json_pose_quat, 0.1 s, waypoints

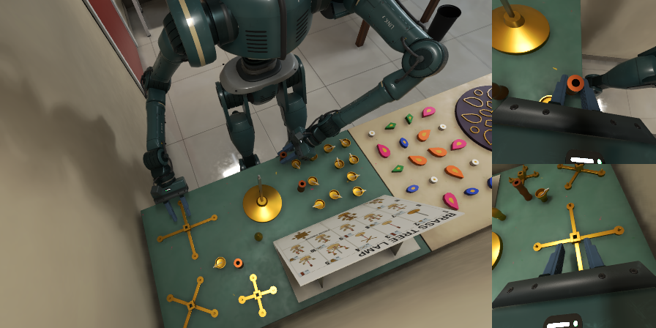R 352 -455 51, 73 0 -68, 0 -100 1, 38. L 280 -45 32, -11 -72 -68, -99 15 -1, 25. Base. Camera 691 -263 913, -45 8 -89, 36 93 -9
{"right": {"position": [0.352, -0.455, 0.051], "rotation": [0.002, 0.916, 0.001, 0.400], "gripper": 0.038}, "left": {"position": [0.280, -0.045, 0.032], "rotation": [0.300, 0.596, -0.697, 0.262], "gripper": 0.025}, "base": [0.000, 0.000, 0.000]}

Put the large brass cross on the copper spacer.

{"left": {"position": [0.287, -0.071, 0.095], "rotation": [0.299, 0.592, -0.701, 0.262], "gripper": 0.000}}
